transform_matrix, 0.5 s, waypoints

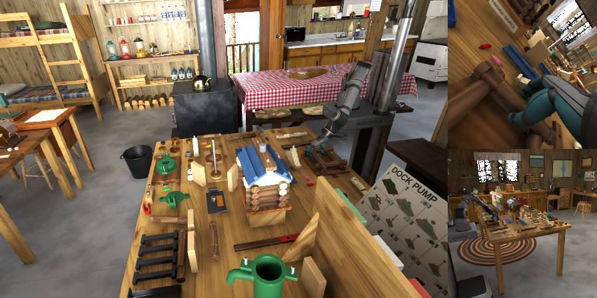R 452 408 857, 0 -2 -100, 100 3 0, 39, tips 13 13 105, 18 64 105, 3 65 106. Base. Camera 1013 1437 1545, -8 -87 -49, -99 12 -6
matrix: -0.027 1.000 0.001 0.452 0.999 0.027 -0.017 0.408 -0.017 0.001 -1.000 0.857; gripper: 0.039; thumb: 0.013 0.013 0.105; index: 0.018 0.064 0.105; middle: 0.003 0.065 0.106
base: 0.000 0.000 0.000

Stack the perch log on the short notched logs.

matrix: -0.027 1.000 0.001 0.452 0.999 0.027 -0.017 0.408 -0.017 0.001 -1.000 0.873; gripper: 0.043; thumb: 0.013 0.011 0.105; index: 0.018 0.067 0.105; middle: 0.003 0.067 0.105
base: 0.000 0.001 0.000
